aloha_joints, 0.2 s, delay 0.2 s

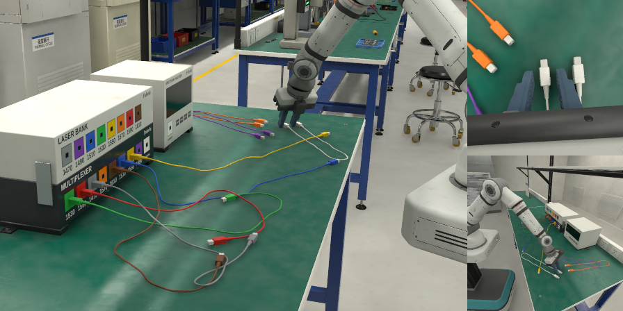R joints 14 44 97 -41 14 56, 706 -196 17, 42 -27 -87, -53 -85 0, 28. Torso joints 421. Base. Camera -304 1319 521, 59 -74 -32, -78 -63 3
[0.243, 0.768, 1.689, -0.720, 0.240, 0.979, 0.25, 0.421, 0.000, 0.000, 0.000]

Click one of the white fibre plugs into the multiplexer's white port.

[0.243, 0.768, 1.689, -0.720, 0.240, 0.980, 0.00, 0.421, 0.000, 0.000, 0.000]
